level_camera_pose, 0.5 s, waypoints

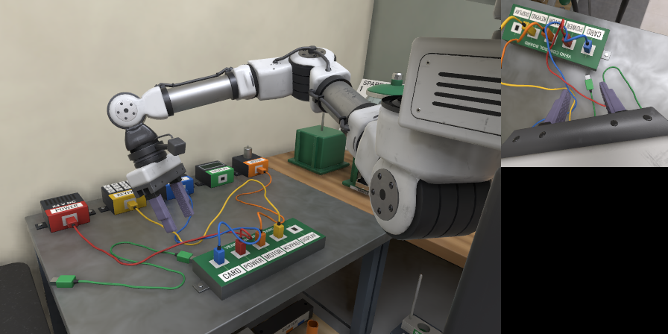R -130 347 608, 41 90 -16, -35 0 -94, 55. Base. Camera 1286, 1 36 93, 100 -3 0
R468587402541590484465500406055 B500500500

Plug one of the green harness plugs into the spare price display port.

R470590399541590484465500406055
